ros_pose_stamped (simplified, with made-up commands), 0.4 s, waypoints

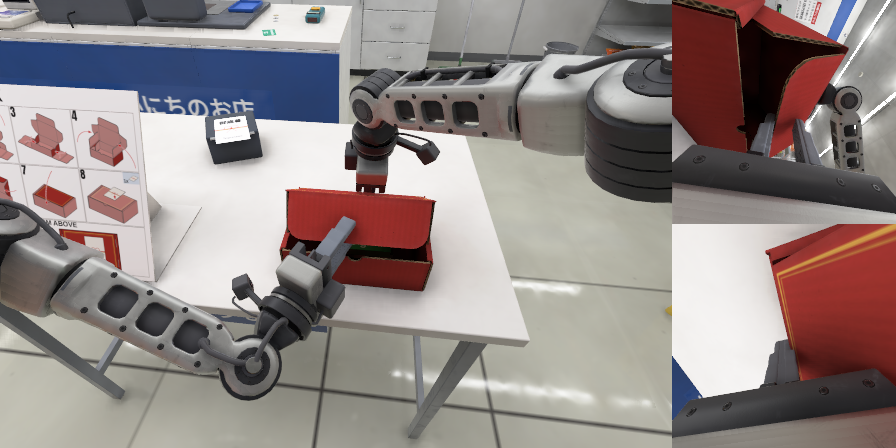R 601 -4 871, 25 0 -97, -97 0 -25, 0. L 436 28 925, 90 -42 10, -11 0 99, 26. Base. Head 6 45. Camera 121 9 1262, 70 7 -71, 10 -99 0
right_pose: {position: {x: 0.6011, y: -0.0042, z: 0.8705}, orientation: {x: -0.701, y: 0.702, z: -0.090, w: 0.089}}
right_gripper: {position: 0.0000}
left_pose: {position: {x: 0.4362, y: 0.0281, z: 0.9248}, orientation: {x: 0.574, y: 0.348, z: 0.412, w: 0.616}}
left_gripper: {position: 0.0262}
base: {forward: 0.0000, left: 0.0000, turn_left: 0.000}
head: {pan: 0.104, tilt: 0.787}

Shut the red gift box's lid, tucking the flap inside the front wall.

right_pose: {position: {x: 0.5995, y: -0.0026, z: 0.8716}, orientation: {x: -0.699, y: 0.705, z: -0.084, w: 0.087}}
right_gripper: {position: 0.0001}
left_pose: {position: {x: 0.4393, y: 0.0281, z: 0.9095}, orientation: {x: 0.636, y: 0.444, z: 0.311, w: 0.549}}
left_gripper: {position: 0.0385}
base: {forward: -0.0001, left: 0.0000, turn_left: 0.000}
head: {pan: 0.103, tilt: 0.787}
